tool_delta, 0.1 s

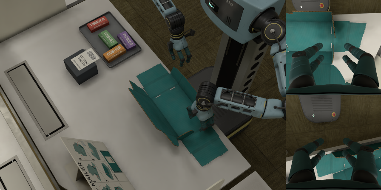R 152 1504 1029, 16 95 -26, 50 -31 -81, 46, tips 18 -31 131, 19 31 131, -19 31 131, -19 -31 131. L 208 1438 679, 0 100 -1, 53 0 -85, 52, tips 18 34 131, 19 -34 131, -19 -34 131, -19 33 131. Base. Camera 2316, -1 87 49, 100 2 0

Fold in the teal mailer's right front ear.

R500491526500500500501t500500500i500500500m500500500r500500500 L498498528500500500501t500500500i500500500m500499500r500500500 B500500500
